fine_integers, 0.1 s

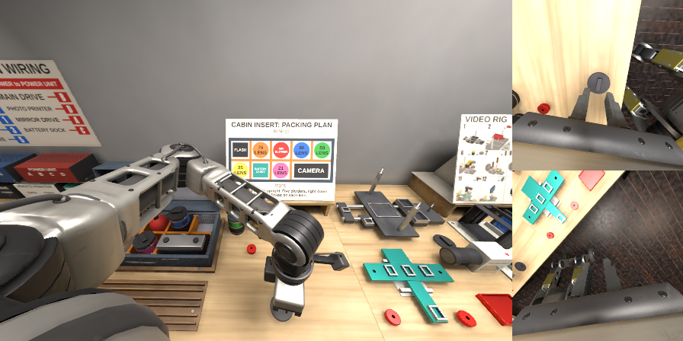R 330 -351 272, 0 0 -100, 0 -100 0, 22. L 279 74 74, 1 0 -100, -94 -34 -1, 28. Base. Head 31 34. Camera 115 46 507, 70 43 -57, 52 -85 0
33026,-35062,27164,31402,-68,-14,2234,27936,7398,7449,-25718,17985,-87,2777,0,0,0,5481,6014

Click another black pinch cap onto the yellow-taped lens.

33051,-35053,27166,31402,-68,-14,2234,27893,7371,5800,-25874,17759,-87,2777,-1,-1,-2,5457,6014
